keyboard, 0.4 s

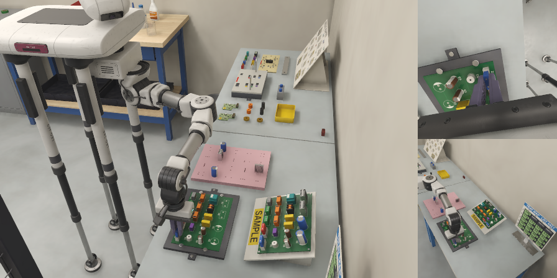R -137 921 785, 0 100 0, -97 0 24, 8. Base. Camera 952, -2 58 81, 100 4 0

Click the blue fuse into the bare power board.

> r2 x8
